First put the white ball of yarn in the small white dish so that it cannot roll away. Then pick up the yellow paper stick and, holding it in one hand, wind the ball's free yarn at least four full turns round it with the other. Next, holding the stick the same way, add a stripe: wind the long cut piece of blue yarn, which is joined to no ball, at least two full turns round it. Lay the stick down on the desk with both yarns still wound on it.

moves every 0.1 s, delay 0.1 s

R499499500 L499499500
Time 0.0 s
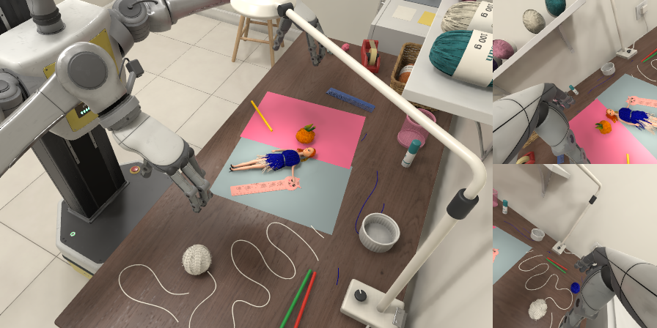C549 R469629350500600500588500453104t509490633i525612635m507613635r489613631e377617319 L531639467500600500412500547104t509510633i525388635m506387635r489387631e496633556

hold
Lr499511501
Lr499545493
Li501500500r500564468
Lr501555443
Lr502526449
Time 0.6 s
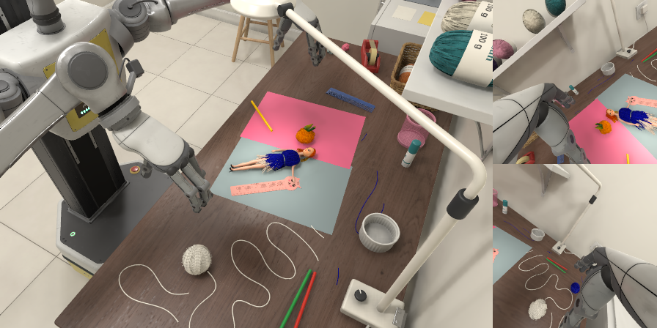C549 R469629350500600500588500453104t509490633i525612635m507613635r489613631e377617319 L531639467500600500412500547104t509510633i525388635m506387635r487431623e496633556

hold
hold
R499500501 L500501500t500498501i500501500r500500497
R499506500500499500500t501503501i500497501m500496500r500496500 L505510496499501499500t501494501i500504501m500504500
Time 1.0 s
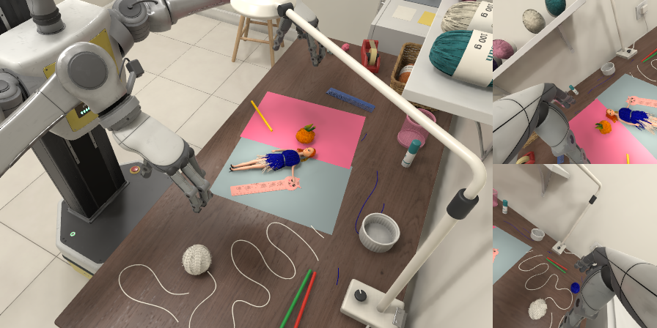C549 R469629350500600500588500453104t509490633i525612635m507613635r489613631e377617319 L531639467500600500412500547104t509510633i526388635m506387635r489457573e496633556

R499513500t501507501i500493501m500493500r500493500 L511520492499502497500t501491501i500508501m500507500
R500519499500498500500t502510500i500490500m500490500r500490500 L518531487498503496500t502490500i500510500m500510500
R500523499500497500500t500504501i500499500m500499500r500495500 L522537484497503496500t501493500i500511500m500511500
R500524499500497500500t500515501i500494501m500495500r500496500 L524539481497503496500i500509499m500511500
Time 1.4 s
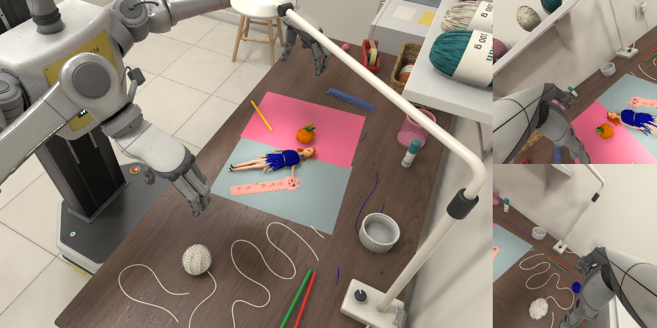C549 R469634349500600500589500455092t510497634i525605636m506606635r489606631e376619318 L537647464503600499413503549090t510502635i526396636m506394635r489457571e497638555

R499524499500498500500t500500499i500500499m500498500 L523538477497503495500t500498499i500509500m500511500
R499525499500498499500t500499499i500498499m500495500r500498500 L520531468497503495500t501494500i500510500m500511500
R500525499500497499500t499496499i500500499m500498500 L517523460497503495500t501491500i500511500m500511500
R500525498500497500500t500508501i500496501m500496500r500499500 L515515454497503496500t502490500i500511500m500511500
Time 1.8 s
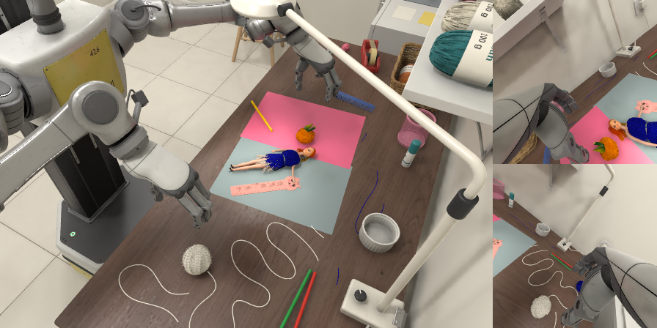C549 R469645349500600500591500458084t511502634i525602636m506602635r489602631e373625316 L547663454508600495416510553072t511496634i526408636m506408635r489457571e499650549

R499525498500497500500t501522500i499489501m500494500 L513511452497503496500t502491500i500511500m500511500
R499524499t500499499i500499500m500501500 L512509451498503496500t502490500i500511500m500511500
R500524499500498500500m500502500 L512508451498503496500t502490500i500505500m500507500
R500525499500497500500 L512508450497504496500t502490500i500505500m500505500
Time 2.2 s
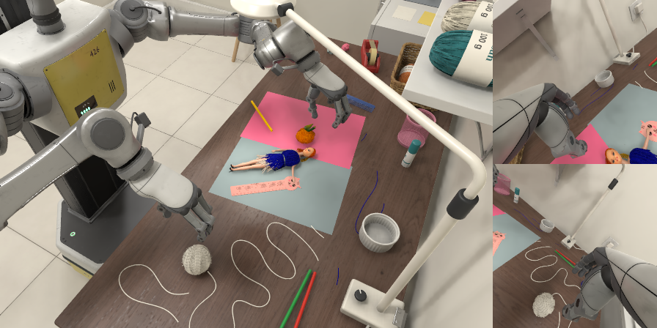C549 R470656348500600500592500462066t513514635i524595636m506597635r489602631e371631315 L554669434512599491419515556046t513485634i526422636m506422635r489457571e503656532

R500525499500497500500m500501500 L512509451497503496500t502490500i500504500m500504500
R500524499500497500500 L512509451497503497500t500497499i500504499m500503499
R500524500500497500500 L512508451497503497500t501486497i499510498m500509497r500499498e498502457
R500522500 L512508451497503496500t500499500i500501500m501500500r500499500e497499455
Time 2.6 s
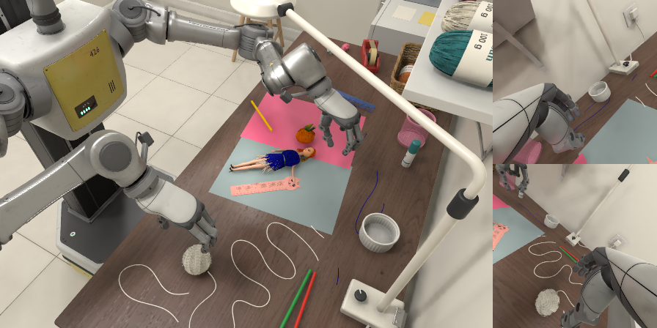C549 R470667347500600500594500466083t511501634i525600636m506600635r489602631e369637315 L560673412516598488422520560029t515473634i526428635m506428635r489457571e504659513

R500520500500498499500 L512509452497503496500m500499500
R500515500 L513510452497503496500t500492498i500502499m500502499r500500499
R499510500500499500500 L513511453497502497500t500500501i500498501m500499501r500500501
R499505501 L514513458m500498501
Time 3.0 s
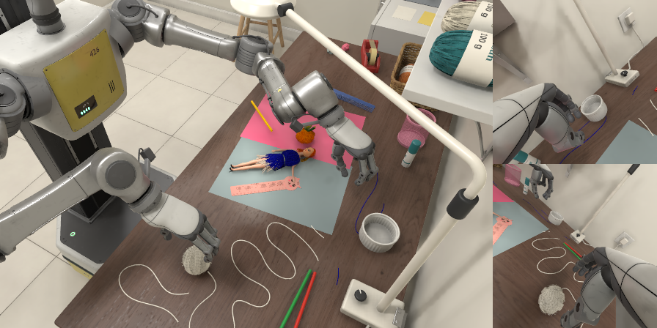C549 R470675347500600500595500469083t511501633i525600636m506601635r489602631e367642314 L565677394519597485425524562025t515471634i526430635m507429634r489456571e503658494

L513514464498501498500i500496501
R500499501 L510512473
L508509482t500501500
L504504492
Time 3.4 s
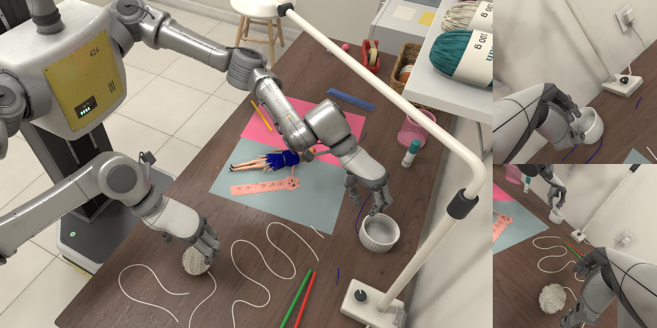C549 R470677347500600500595500469083t511501633i525600636m506601635r489602631e367642314 L572684375520596482427527563025t515470634i525429636m507428635r489456572e497656475

hold
hold
hold
hold
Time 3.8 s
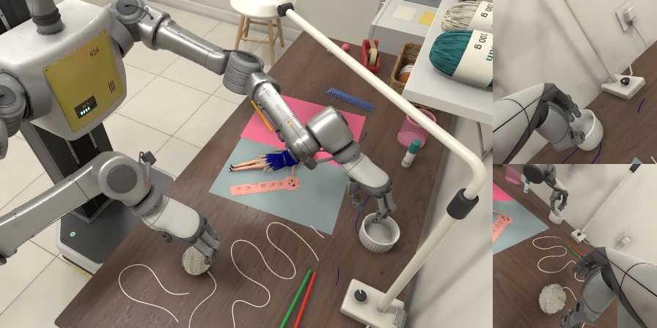C549 R470677347500600500595500469083t511501633i525600636m506601635r489602631e367642314 L573686373521596482428528563026t515470634i525428635m507428635r489456572e495656472

R499498502 L499498501
hold
hold
L499498502
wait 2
R500506503t500503500i500498500m500497500r500497500 L499503503t500497500i500503500m500503500
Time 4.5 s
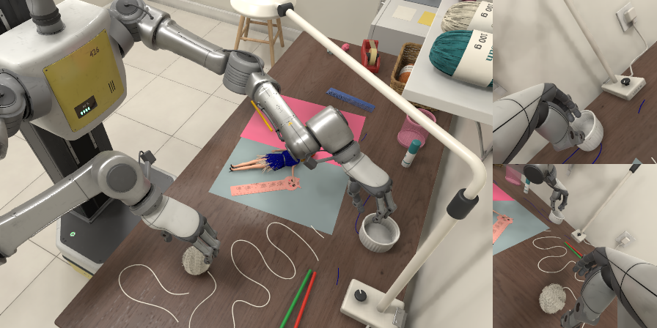C549 R470677347500600500595500469083t511501633i525600636m506601635r489602631e367642314 L573685373521596482428528563026t515470634i525428635m507428635r489456572e495656472

R501513506t500505501i500499500m500499500e504507501 L500509505t500496499i500502500m500501500r500500499
R501521507t501511501i500496500m500497500e504511501 L502514506t501489498i500505499m500504499r500500497
R501525506t500501500i500499500m500499500r500499500 L502516505t500499500i500501500m500502500r500501500
R500526504t500503500i500499500 L501517504t500496499i500503499m500502499r500501500
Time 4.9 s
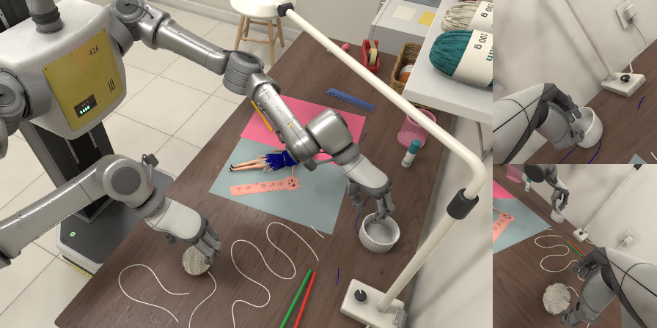C549 R471682348500600500595500469076t511506634i525598636m506599635r489599631e368644315 L574689374521596482428528563019t516466634i525431635m507430635r489456570e495658473

R500521502t499495500 L500514502t499505501i500499501m500500501r500500502
R499518502 L499511502
R500512502 L499508502
R500506501
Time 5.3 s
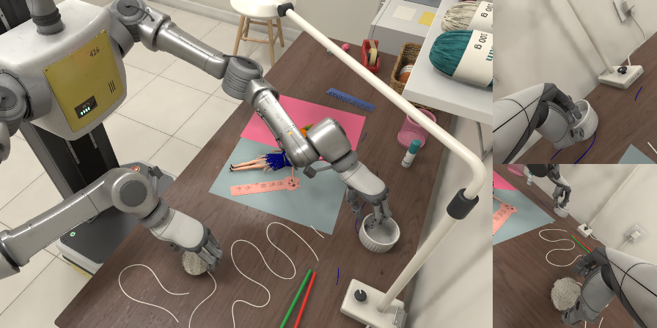C549 R471692349500600500595500469075t511506634i525597636m506598635r489599631e367651315 L574695374521596482428528563017t516465634i525432635m507432635r489457571e494661472

hold
hold
hold
hold
Rt500499500m500498500r500498500 L499499502t500498500i500503500m500502500
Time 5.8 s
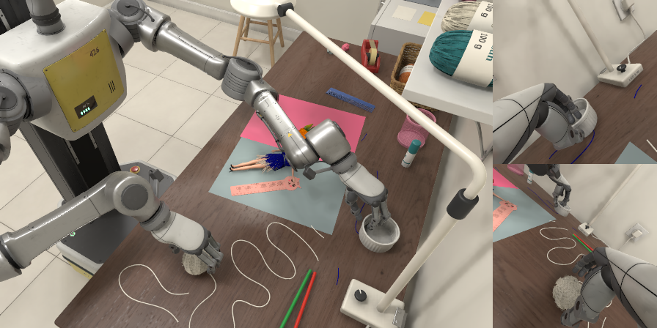C549 R471694349500600500595500469078t511504634i525597636m506598635r489599631e367652315 L574697375521596482428528563020t516468634i525431636m507431636r489456572e494662472

Rt500502500i500496500m500495500r500495500 Lt501495500i500507499m500505499
Rr500495500 Lm500506499
Ri500496500m500495500r500495500 Lt501496500i500506500m500505500
Rt500502500i500496500m500495500r500495500 Lt501496500i500504500m500504500
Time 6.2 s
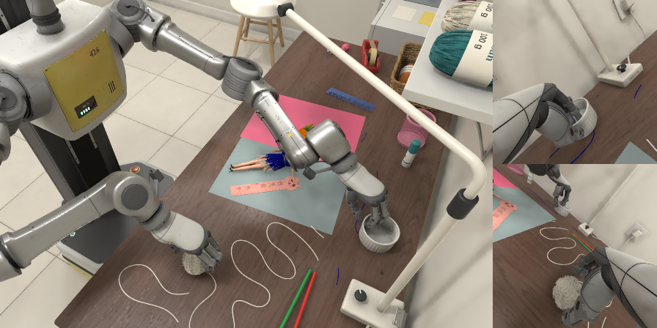C549 R471694349500600500595500469072t511505634i525594636m506594635r489594631e367652315 L574697375521596482428528563010t516463634i525438635m507436635r489456572e494662473

Ri500496500m500495500r500495500 Lt501496500i500505500m500504500
Rt500502500i500496500m500495500r500495500 Lt501496500i500506500m500505500
Rt500502500i500496500m500495500r500495500 Lt500501500i500501500m500504500
Rt500502500i500495500m500495500r500495500 Lt500499500i500502499m501500500
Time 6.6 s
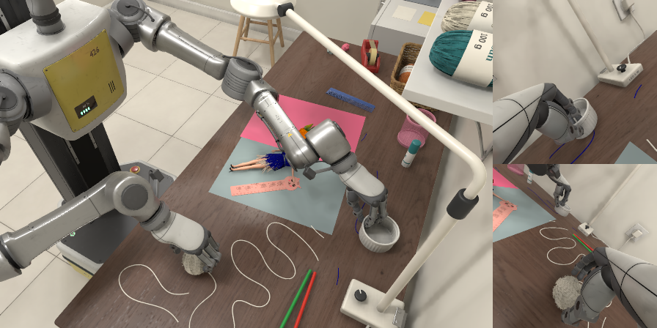C549 R471694349500600500595500469065t511507634i525589636m506588635r489588631e367652315 L574697375521596482428528563003t517461635i526441636m507441636r489456572e494662473

Rt500502500i500495500m500495500r500495500 Lt501494498i499503498m500501499r500500499
Rt501503500i500495500m500495500r500495500 Lt501488497i499505498m500502498r500500497
Ri500495500m500495500r500495500 Lt501487496i498506498m499505498
Rt501504500i500494500m500495500r500495500 Lt501488496r500500497
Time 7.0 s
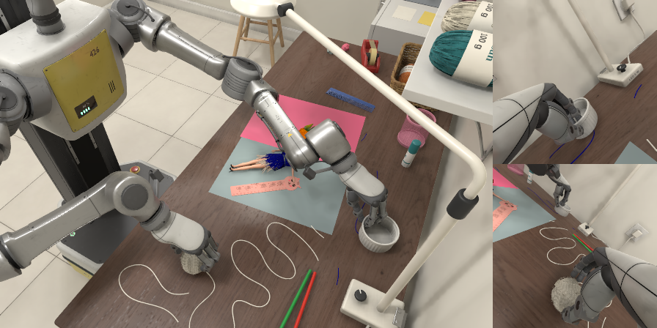C549 R471694349500600500595500469057t512510634i525583636m506582636r489582631e367652315 L574697375521596482427528563002t517460634i526442636m507441635r489456570e494662473

Rt501504500i500494500m500495500r500495500 Lt501489497i498507498m499505498r500500497
Rt501504500i500494500m500499500r500495500 Lt501489496r500500497
Rt500499500i500494500r500495500 Lt501489496r500500497
Rt500504499i500498499m500498499r500496500 Lt501489496r500499497
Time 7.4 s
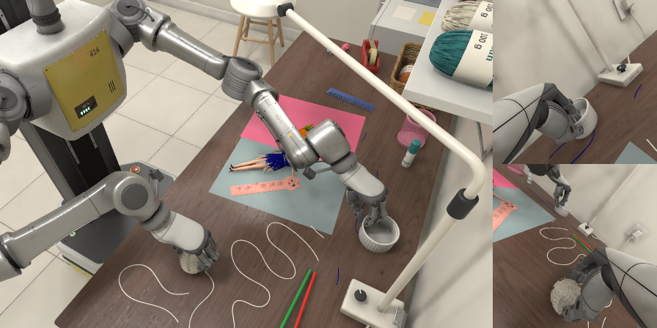C549 R471694349500600500595500469051t512511634i525578636m506579636r489575631e367652315 L574697375521596482427528563001t517459634i525442636m506441635r489456566e494662473

Rt501509499i500496499m500497499 Lt501489496r500499497
Rt501511499 Lt501489496r500499497
Rt501510499i500495499m500496499r500498500 Lt501489496r500499497
Rt500509500i499494499m500495499 Lt501489496
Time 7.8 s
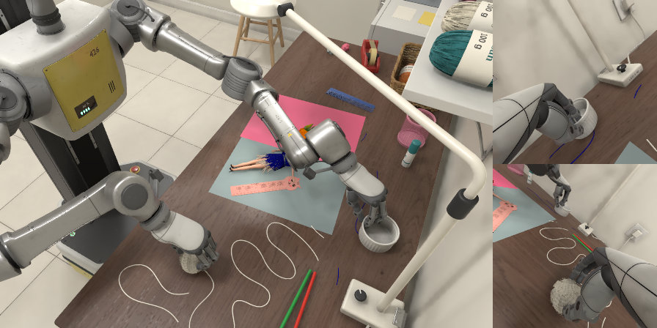C549 R471694349500600500595500469048t513514634i525577636m506578635r489572631e367652315 L574697375521596482428528563001t517460634i525442636m506441635r489455562e494662473

Rt500508500r500498500 Lt501489497r500499498
Rt500507500m500495499 Lt500489497r500499499
R500498501t500508499 Lt500489497i499506498
R501490501 L499496501t500488496
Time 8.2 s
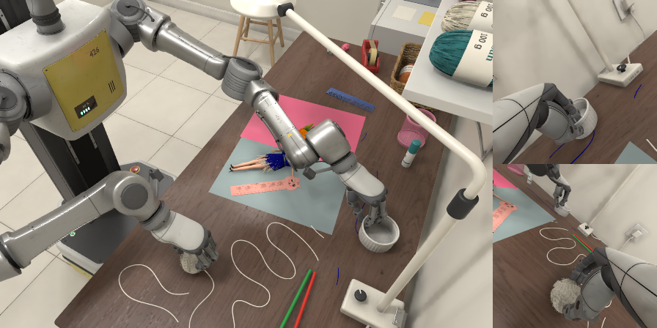C549 R471694349500600500595500469046t513514634i524575635m506577635r489570631e367652315 L574697375521596482427528563001t517460634i525442636m506442635r489454560e494662473

R502479501t500509499i500496499m500495499r500498500 L499493501t500488496
R506468501500500499500t500507500i500496500r500497500 L498490500t500488496
R511464500500499498500t500506500i500496500m500497500r500497500 L497490499t500489496
R520469499499499496500t500500501i501502501m500501501r500499500 L496492494t500489496
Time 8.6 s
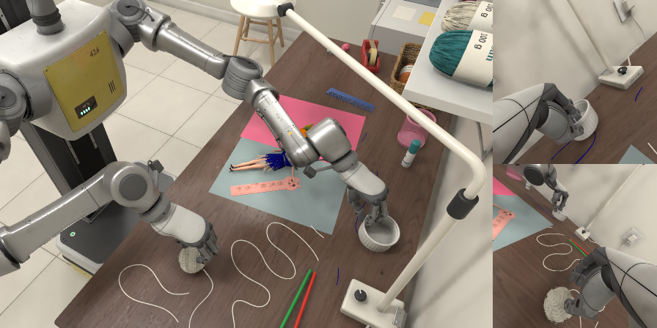C549 R473684349501600500595499469031t514524633i524570635m506572634r489568631e369648315 L574694374521596482427528563002t517460634i526442636m506441635r489454560e494661472

R517483499498499496500t500501501i501500501m500498501r500497500 Lt500489496m500505497
R507495500499500498500t501504501i500497501m500497501r500495500 L498498498t500489496i499507497
Rt501506500i500495500m500496500 Lt500489497
Rt501507500i500494500m500495500r500495500 L498497501t500489497
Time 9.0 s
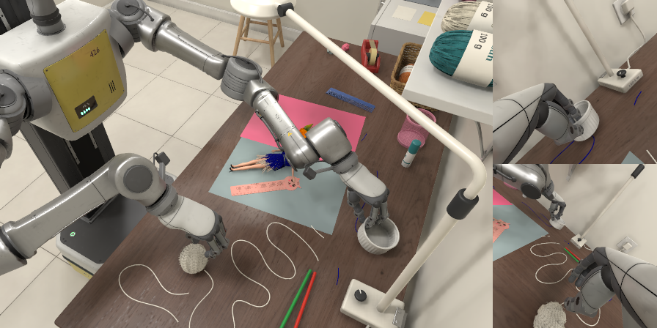C549 R478678348505600499595495470026t515527634i525568636m506569635r489564631e373646316 L574694372521596482427527563002t517460634i526442636m507441635r489454560e494660470

Rt501506500i500494500m500495500r500495500 Lt500489497i498506498
Rt501505500i500494500m500495500r500495500 L499498502t500489497
Rt501505500i500494500m500495500r500495500 Lt500489497
Rt501505500i500494500m500495500 Lt500490497
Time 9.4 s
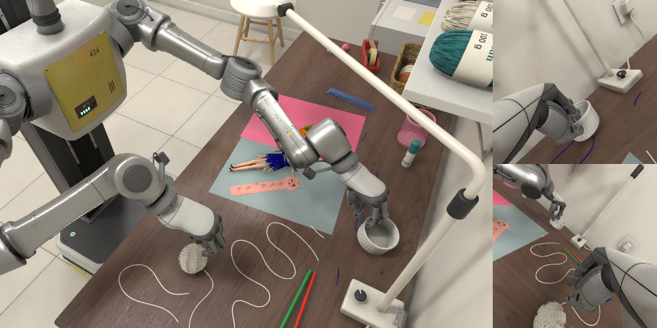C549 R478678348505600499595495470012t516534634i525561636m506563635r489558631e373646316 L574693372521596482427527563002t517459634i526442636m507441635r489454560e494660470

Rt501505500i500495500m500495500 Lt500490496i499507497
Rt501505500m500495500 Lt500490496
Rt501505500i500498499m500495500 Lt500490497
Rt500501500i500507500m500503500r500506500 Lt500489497
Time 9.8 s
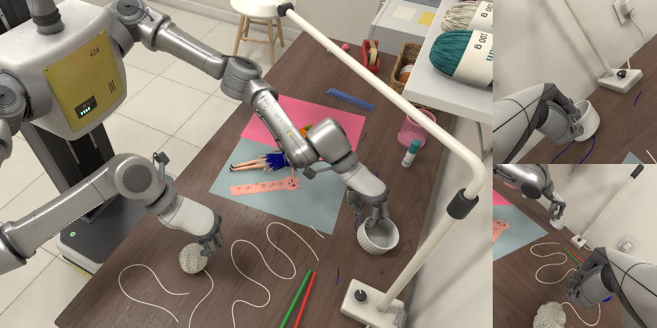C549 R478679348505600499595495470000t517540634i525555636m506557635r489556631e373646316 L574693372521596482427527563002t517460634i526442636m507441635r489454560e494660470

R498499502500501500500t499496500i500510500m500508500r500508500 L497498499t500489497
R496500502t499492500i500514501m500512500r500511500 L495498496t500489497
R494501502500502501500t498490500i500511500m500512500r500512500 L494498494t500490497
R493501502500503501500t498489500i500511500m500512500r500513500 L493499494t500490497m500507497
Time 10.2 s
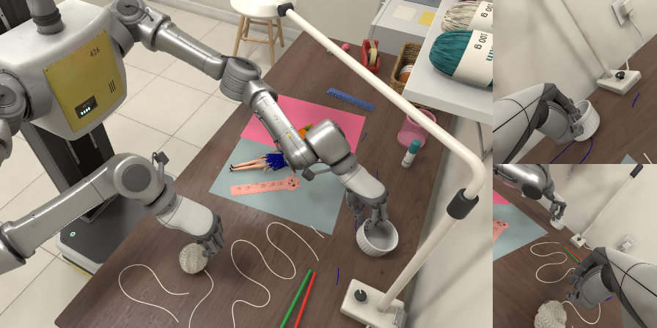C549 R477679348505600499595495469014t516536634i525566636m506566635r489565631e373646315 L573693370521596482427527563002t517459634i526442636m507440635r489454560e493660469

R493501503500503501500t498489500i500510500m500511500r500511500 L493501494t500490497
R493501503500503501500t498488500i500511500m500511500r500512500 L494503495t500490497
R493501503500503501500t498488500i500511500m500511500r500511500 L496504497t500489497
R493502503501503501500t498488499i500511499m500511500r500512500 L497505500t500489497m499506497
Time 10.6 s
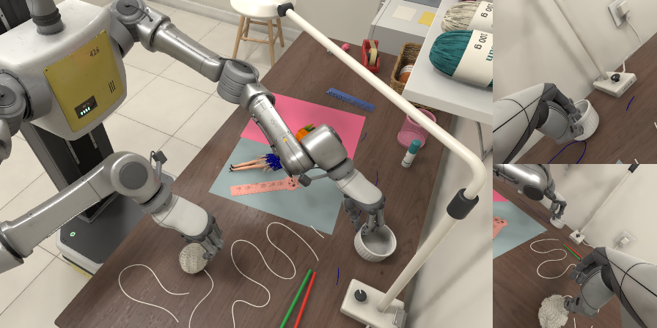C549 R474680349503600499593497464041t514522635i525580636m506580635r489580631e372646315 L570695367521596482428528563002t517460634i526442636m508441635r489454560e491660466

R493502503501503501500t498489499i500511499m500511500r500511500 L498505501t500489496
R493501503500503501500t498489500i500511500m500511500r500511500 L499504501t500489496
R493501503500503501500t498489500i500511500m500511500r500511500 L499502502t500489496
R493502503500503501500t499491500i500509500m500509500r500509500 L498501502t500489496
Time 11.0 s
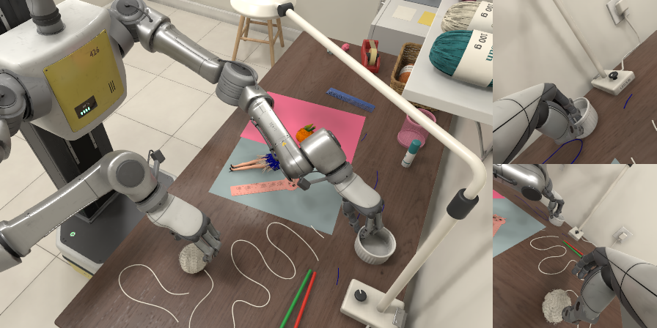C549 R471681350502600500592498460069t512508634i525594635m506594635r489594631e371646315 L570697367521596482427528563001t517460634i526442635m507442635r489454560e491661465

R493502502500503501500 Lt500489496i499505498m499505497
R494502502500503501500 Lt500489496
R496507502 Lt500489496
R498513502 Lt500489496
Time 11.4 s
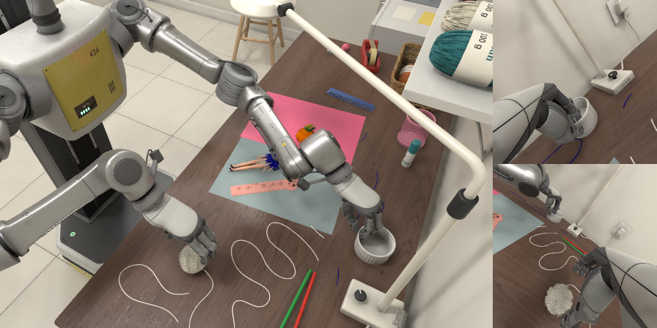C549 R469682350501600500590499456083t511501634i525601635m506601635r489601631e370647315 L570697367521596482427528563001t517460634i526442635m507442635r489454560e491661465

R499516501 Lt500489496
R500516501 Lt500489497
R500516502 Lt500489497
R500516502 Lt500489497
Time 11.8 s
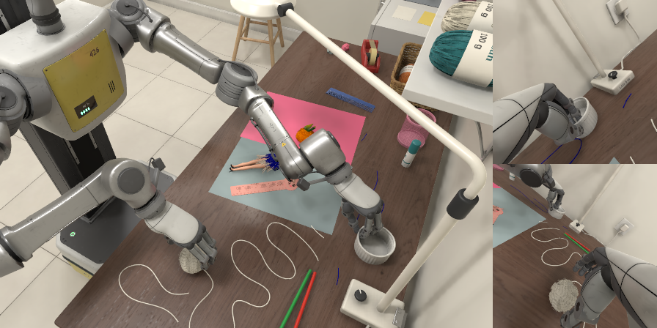C549 R469690350501600500590499456083t511501634i525601635m506601635r489601631e369651315 L570697367521596482427528563001t517460634i526442635m507442635r489454560e491661465

R499514501 Lt500489496
R499510501 Lt500489496
R500506501 L499499502t500489496
R500503501 Lt500489496
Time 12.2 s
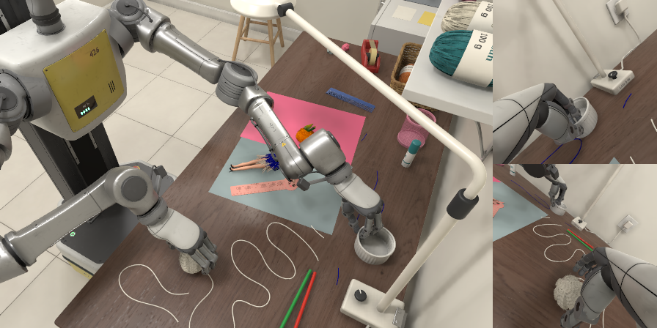C549 R469695350501600500590500456083t511501634i525601635m506601635r489601631e369654316 L570697367521596482427528563001t517459634i526442635m507441635r489454560e491661465

Lt500489496
Lt500489497
Lt500489497
Lt500489497
Rt500502500i500497500m500498500r500499500 Lt500492498i499504499m500504498
Rt501505500i500494500m500495500r500496500 Lt500497499i500501499m500501499
Ri500494500 Lt500501500i500500499m500499500
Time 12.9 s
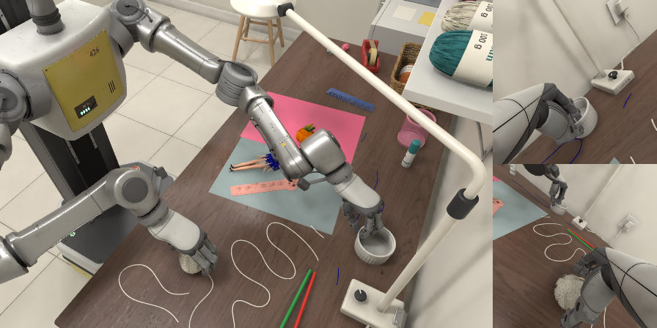C549 R469696350501600500590499456081t511502634i525599635m506600635r489601631e369655316 L570697367521596482427528563002t517460634i526442636m507441635r489454560e491661465

Rt501505500i500494500m500495500r500495500 Li500499500
Rt501505500i500494500m500495500r500495500 Lt500501500
Rt501505500i500494500m500495500r500495500 Lt500501500i500499500m500499500
Rt501505500i500494500m500495500r500495500 Lt500503500i500497500m500497500
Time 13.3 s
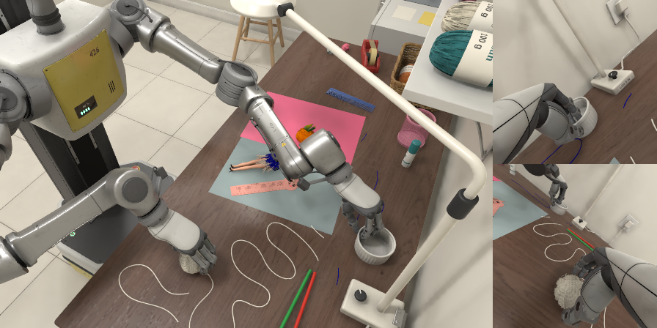C549 R469696350501600500590499456068t512508634i525591635m506593635r489595631e369655316 L570697367521596482427528563005t517461634i527440636m507440635r489454560e491661465

Rt501505500i500495500m500495500r500495500 Lt499507500i501490500m500492500r500501503
Rt501505500i500495500m500495500r500495500 Lt499507500i499490500m500492500r500501506
Rt500500501i499500500m500495500r500495500 Li499493500m500494500r500501507
Rt500502500i500499500m500499500r500494500 Lt500502500r500501506
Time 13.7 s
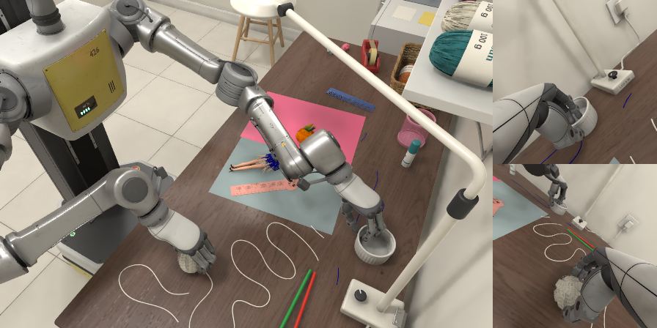C549 R469696350501600500590499456060t512512634i525587635m506588636r489589631e369655316 L570698367521596482428528563020t516468634i526431635m507432635r489455564e491661465

Rt500508500i500497500r500495500 Lr500501505
Rt501513499i500494500m500499500 Lr500502504
Rt501511499m500498499
Rt500506499i499496499
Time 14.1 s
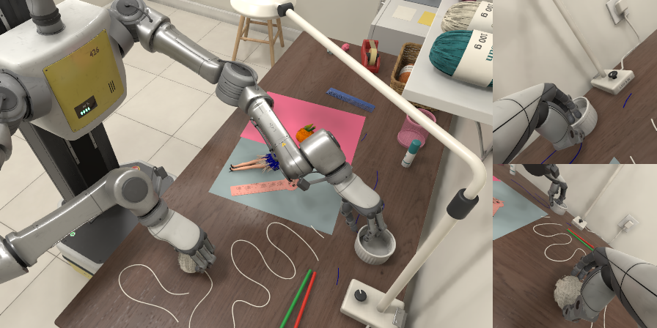C549 R469696350501600500590500456058t513514634i525587636m506588636r489583631e369655316 L570697367521596482428528563022t515469634i526430635m507431635r489457571e491661465

Rt500505499
Rt500505500i499496500
Rt500507500i500494500m500497500r500498500
hold
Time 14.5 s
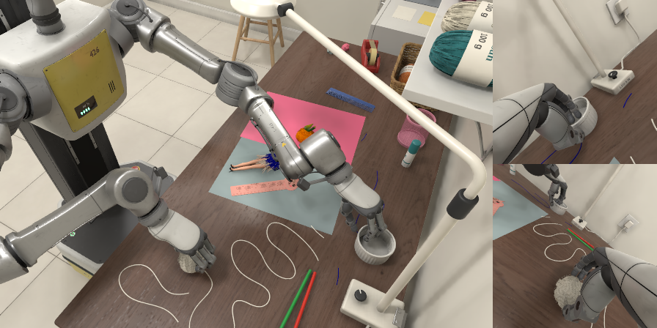C549 R469696350500600500590500456057t513514634i525586635m506588635r489583631e369655316 L570698367521596482428528563022t515469634i526430635m507431635r489457571e491661465

Rt500508500m500497500
Rt500508500r500499500
Rt500508500
Rt500507499
Rt500507499
Rt500508499i499494500m500497500r500499500
Rt500508500
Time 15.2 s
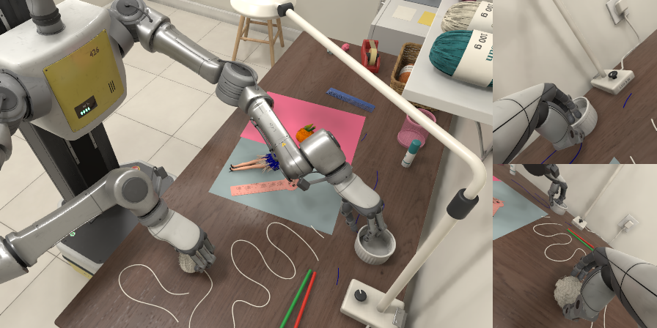C549 R469696350500600500590500456055t513515634i525585635m506587635r489581632e369655316 L570698367521596482428528563022t515469634i526430635m507431635r489457571e491661465

Rt500508499 L498499503
Rt500508499 L498492503
R500498501t500508499i500495499 L498480504
R499495501t500507499 L495470513500498500500
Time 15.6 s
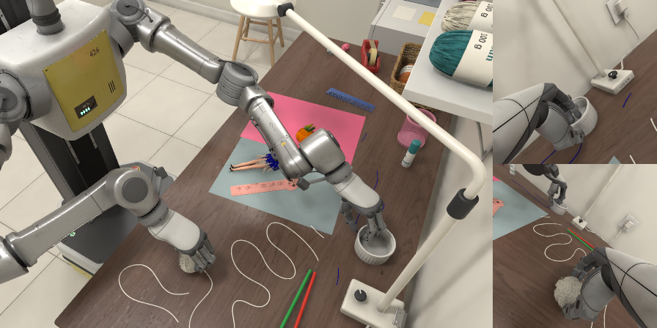C549 R469696350501600500590500456054t513515634i525584636m506586636r489580632e369655316 L570697367521596482428528563022t515469634i526430635m507431635r489457571e491661466

R499490501t500507499 L491467527501496501500
R502483502t500509499i499494499m500496499r500498500 L488473540501494502500
R505476502t500510499i499493499 L487483548502493503500e517505544
R512469502t500512499e517483501 L486490551502493504500
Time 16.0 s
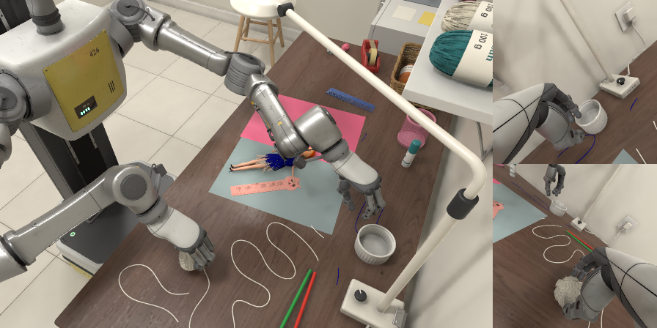C549 R469692350501600500590499456053t513515634i525584635m506585635r489580631e369653316 L567684377521596483424527559022t515469634i526430635m507431635r489457571e497661478

R522464502501502499500t500513499i500492500m500496500e523483502 L486492551502493504500
R532469503502504496500t500513499 L486492551502492504500
R541482504504505494500t500512498i500492499 L486492551503492504500
R547491504504506492500t499512498m500496499 L486491551503492503500
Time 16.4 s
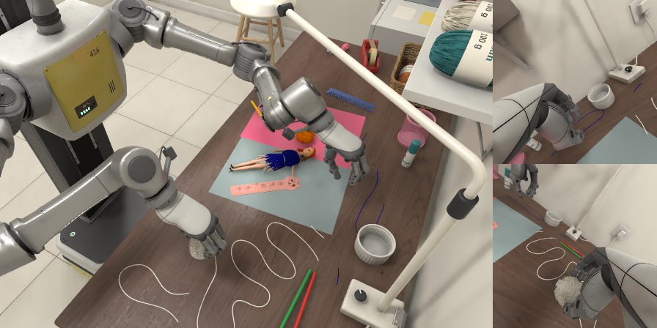C549 R478679351503600502589498454051t513517634i525583636m507585636r489578631e378647317 L561680398519597487417523551022t515469634i526430635m507431635r489457571e502664498

R549496504504507491500t499511498m500496499 L486491552502492503500
R549498505504508491500t499511499 L485493552502491504500
R548498505504508491500t499511499 L483497551502490504500e499502535
R548498504504507491500t499512498i499492499m500495499r500499500 L480502549502489505500e498502533
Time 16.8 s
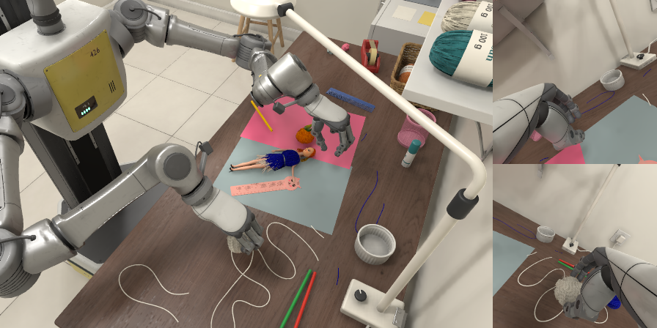C549 R499677353514599508583493445049t513518634i525582635m507584635r489578631e394652322 L554677420516598491410519541022t515469634i526430635m507431635r489457571e503666515

R548499504504507490500t499512498i499491499r500498500 L477505548502488505500
R548500504504508490500t499512498e533510522 L476509547502487505500
R548499503504508491500t499512499e533507524 L475510546502486505500
R548497504504507491500t499512499e535507527 L475510546502486505500
